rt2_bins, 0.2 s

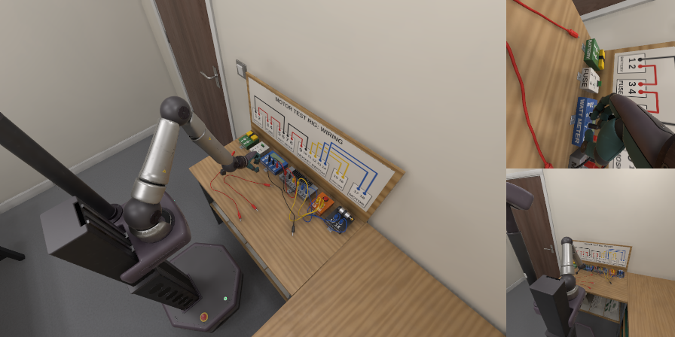R 607 79 888, 50 -43 -75, 63 78 -3, 9, tips 17 30 106, 18 64 107, 6 43 74, -10 40 66, -22 40 58. Base. Camera 174 -523 1862, 33 50 -80, 78 -62 -7

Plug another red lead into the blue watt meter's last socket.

0 115 123 129 145 147 92 231 128 128 128 128 128 128 128 128 128 128 128 128 129 128 128 128 128 128
